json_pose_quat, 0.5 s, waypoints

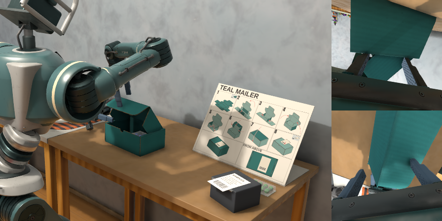R 470 36 200, 24 -1 -97, -88 -43 -22, 98. L 491 103 96, 18 -98 -7, 98 18 2, 71. Base. Camera -687 -1159 684, 73 61 -31, 65 -76 4
{"right": {"position": [0.470, 0.036, 0.200], "rotation": [0.060, -0.839, 0.529, -0.108], "gripper": 0.098}, "left": {"position": [0.491, 0.103, 0.096], "rotation": [0.527, 0.474, 0.559, -0.431], "gripper": 0.071}, "base": [0.000, 0.000, 0.000]}

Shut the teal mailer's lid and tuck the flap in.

{"right": {"position": [0.478, 0.036, 0.160], "rotation": [0.019, -0.845, 0.533, -0.033]}, "left": {"position": [0.492, 0.104, 0.082], "rotation": [0.522, 0.480, 0.566, -0.420], "gripper": 0.070}}
